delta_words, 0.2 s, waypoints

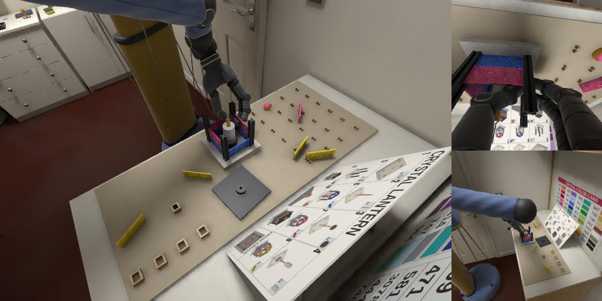R 2 495 514, 37 84 -40, 79 -7 60, 7, tips 0 -16 177, 15 14 178, -15 14 178. Base. Camera 1472, -6 79 61, 100 7 0

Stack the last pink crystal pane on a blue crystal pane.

R up 4 open 1t500500500i500500500m500500500 B500500500
